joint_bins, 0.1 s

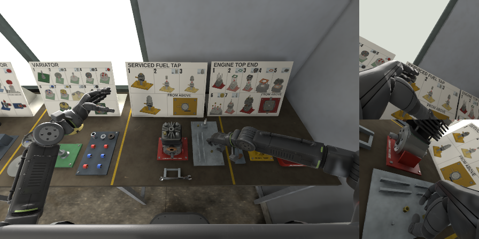R joints 49 56 -88 104 54 -29 6, 441 -168 35, 0 0 -100, 62 78 0, 11, tips 14 23 91, 14 56 91, 5 37 62, -9 34 55, -18 33 50. L joints -7 34 14 116 85 -37 32, 504 255 299, 38 -90 -22, -92 -35 -17, 81, tips 13 10 103, 18 -89 104, 3 -89 105, -11 -90 102, -24 -88 86. Torso joints 814. Base. Head 0 53. Camera 127 0 676, 60 0 -80, 0 -100 0

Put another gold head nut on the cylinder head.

126 126 128 127 124 128 130 35 128 128 128 128 128 128 128 128 128 128 128 128 128 128 128 128 128 128 128 128 128 128 255 128 128 128 128 128 128 128 128 128 128 128 128 128 128 128 128 128 128 128 128 128
